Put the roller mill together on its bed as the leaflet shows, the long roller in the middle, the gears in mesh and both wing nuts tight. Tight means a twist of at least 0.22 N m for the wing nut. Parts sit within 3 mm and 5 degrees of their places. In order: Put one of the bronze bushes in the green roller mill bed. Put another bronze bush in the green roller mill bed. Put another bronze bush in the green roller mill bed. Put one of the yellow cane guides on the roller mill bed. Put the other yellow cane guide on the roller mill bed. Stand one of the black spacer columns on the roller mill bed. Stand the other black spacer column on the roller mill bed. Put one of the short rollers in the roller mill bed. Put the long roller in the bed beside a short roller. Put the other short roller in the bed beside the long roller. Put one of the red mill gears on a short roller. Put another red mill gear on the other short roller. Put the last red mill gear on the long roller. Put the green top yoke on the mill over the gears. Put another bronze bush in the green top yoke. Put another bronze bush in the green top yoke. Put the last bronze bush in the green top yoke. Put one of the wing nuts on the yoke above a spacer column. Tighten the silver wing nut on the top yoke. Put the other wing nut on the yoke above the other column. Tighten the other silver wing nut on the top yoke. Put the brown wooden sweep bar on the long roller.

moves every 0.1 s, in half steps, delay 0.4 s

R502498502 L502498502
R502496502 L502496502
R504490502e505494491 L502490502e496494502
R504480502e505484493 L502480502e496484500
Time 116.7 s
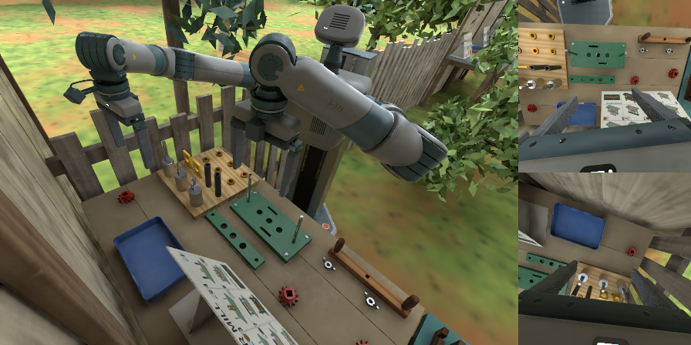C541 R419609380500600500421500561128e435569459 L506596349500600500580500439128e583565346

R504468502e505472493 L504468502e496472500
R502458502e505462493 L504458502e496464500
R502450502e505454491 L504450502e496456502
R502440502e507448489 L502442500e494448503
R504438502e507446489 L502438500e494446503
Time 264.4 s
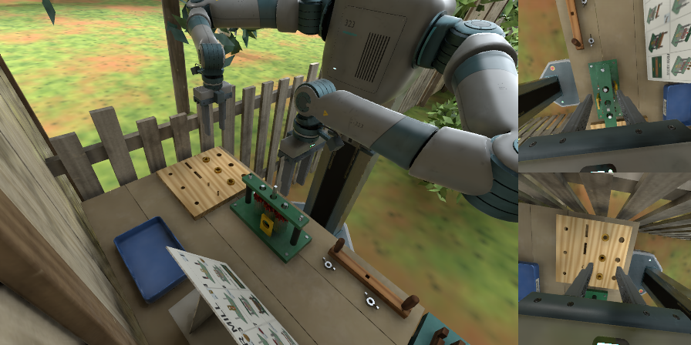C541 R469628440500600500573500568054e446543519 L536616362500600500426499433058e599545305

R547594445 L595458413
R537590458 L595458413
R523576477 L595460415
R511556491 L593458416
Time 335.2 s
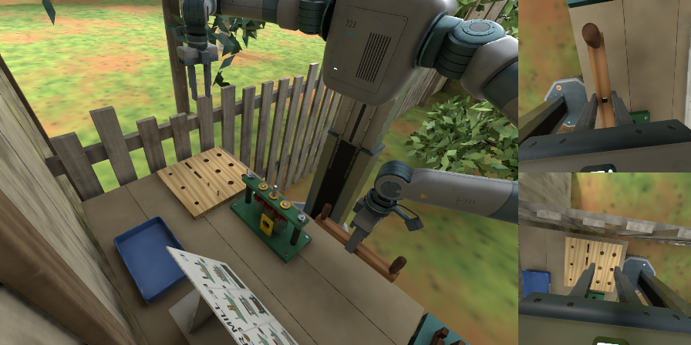C541 R452599460500600500574500568045e455531545 L578649344500600500426500432032e648555304

L409444572
L407444568e362486522
L404442561
L399444550
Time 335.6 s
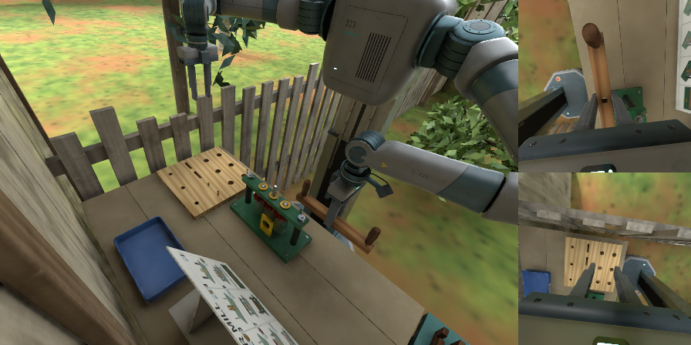C541 R452599460500600500574500568045e455531546 L563639358500600500426500432032e626557303

L395446538
L394452526500500502500
L401462516
L432488510
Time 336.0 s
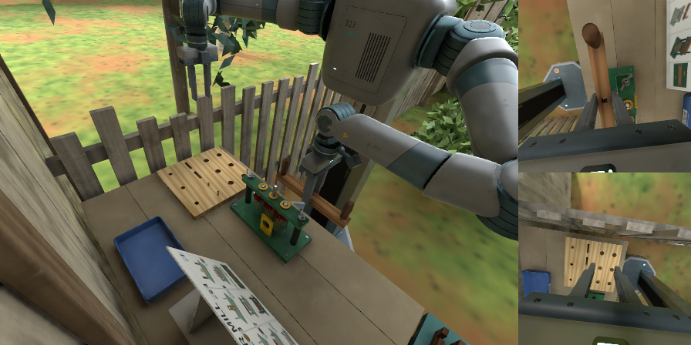C541 R452599460500600500574500568045e455531546 L543628371500600500426500432032e595555308

L465512504
L492518499
hold
hold
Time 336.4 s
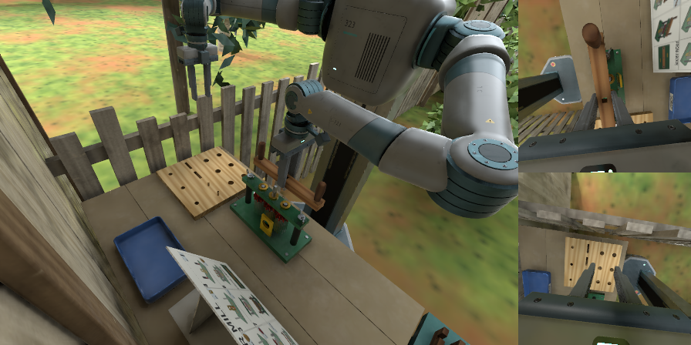C541 R452599460500600500574500568045e455531546 L526621376500600500426500432032e582551313

hold
hold
L502500500
L502502500
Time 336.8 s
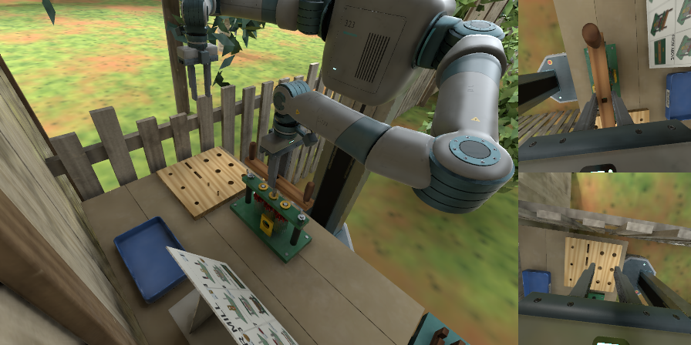C541 R452599460500600500574500568045e455531546 L521623376500600500426500432032e580553314

L504508500
L504510500
L504512500
L502510498
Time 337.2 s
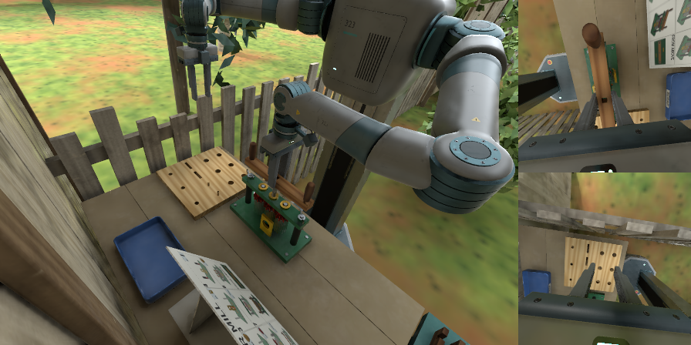C541 R452599460500600500574500568045e455531546 L521623376500600500426500432032e580553315

L502510500
L502510500
L504512500
L502512500
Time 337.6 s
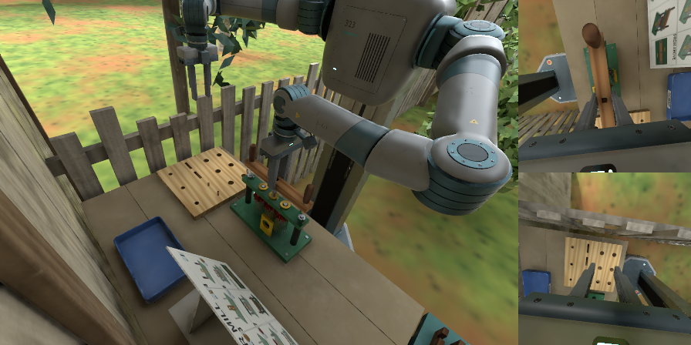C541 R452599460500600500574500568045e455531546 L521626376500600500426500432032e580554315

L502510500
L502510500
L504510500
L504512500
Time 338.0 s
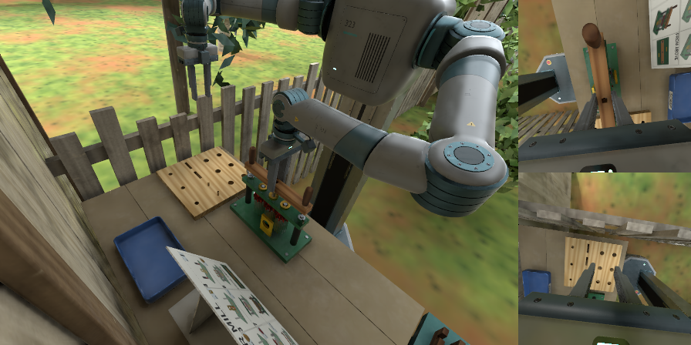C541 R452599460500600500574500568045e455531546 L521628376500600500426500432032e580555315

L504512500
L502508500
hold
hold
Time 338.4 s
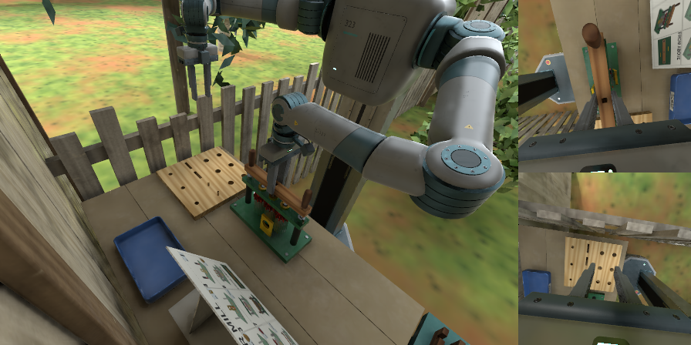C541 R452599460500600500574500568045e455531546 L521630376500600500426500432032e580557315

L502500500500500500514
hold
hold
hold
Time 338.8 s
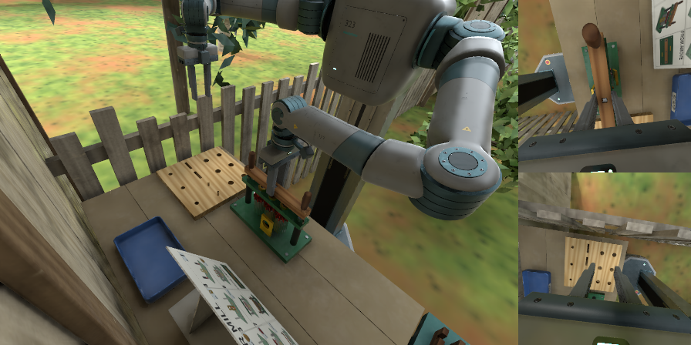C541 R452599460500600500574500568045e455531546 L521632376500600500426500432032e580558316

hold
L504478498
L504450498500500500514
L516422484
L536408466
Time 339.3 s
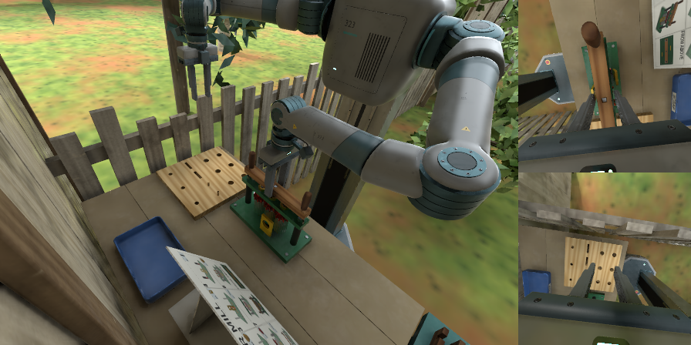C541 R452599460500600500574500568045e455531546 L521632376500600500426500432046e580558316

L555404446
L566406435e578432453
L571410428e586430456
L571412426
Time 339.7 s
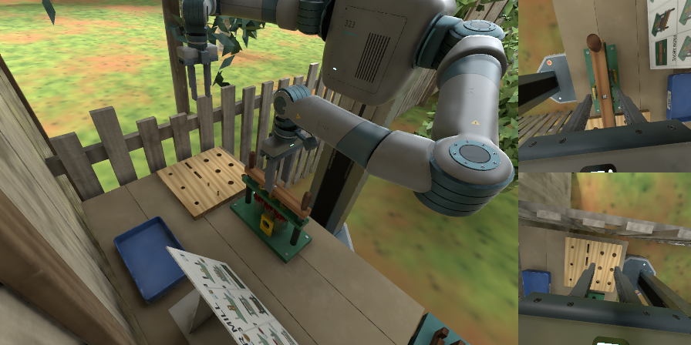C541 R452599461500600500574500568045e455531546 L523621374500600500426500432060e583551313

L571414428
L569414430
L559436443
L545466457
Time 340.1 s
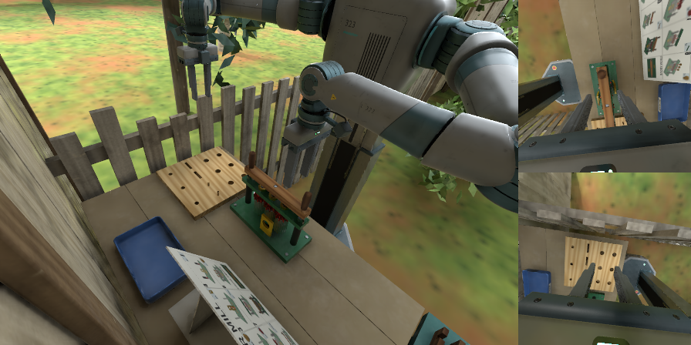C541 R452599460500600500574500568045e455531546 L534606363499600500426499432060e594542306

L527490477
L512498487
hold
L502500500
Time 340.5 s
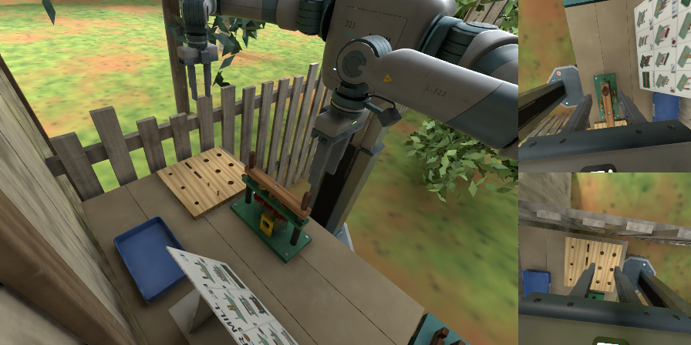C541 R452599460500600500574500568045e455532546 L545593351499600500426500432060e611532300

hold
hold
hold
hold
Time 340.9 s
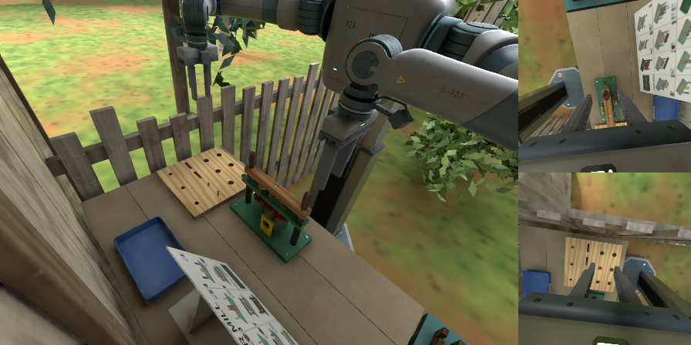C541 R452599460500600500574500568045e455532546 L547592349500600500426500432060e616532300

L504498498
hold
hold
hold
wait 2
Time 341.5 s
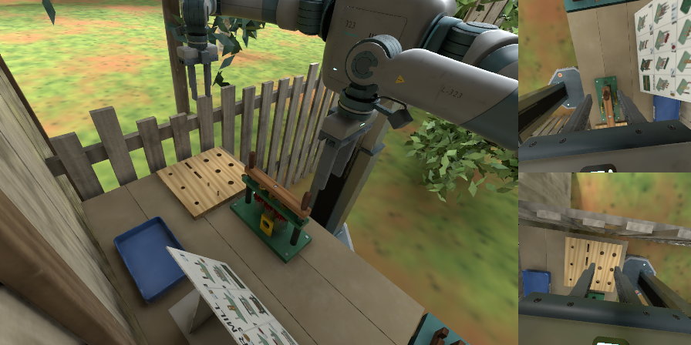C541 R452599460500600500574500568045e455532546 L547592349500600500426500432060e616532300

hold
hold
hold
hold
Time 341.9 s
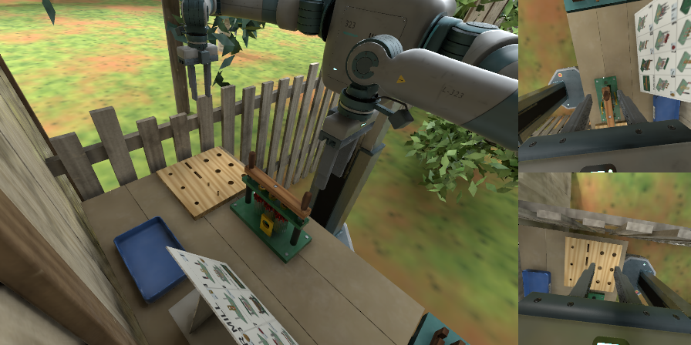C541 R452599460500600500574500568045e455532546 L547592349500600500426500432060e616532300

hold
hold
hold
hold
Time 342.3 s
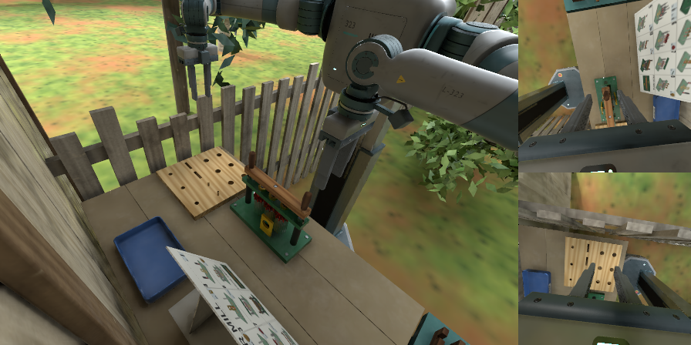C541 R452599460500600500574500568045e455532546 L547592349500600500426500432060e616532300

done
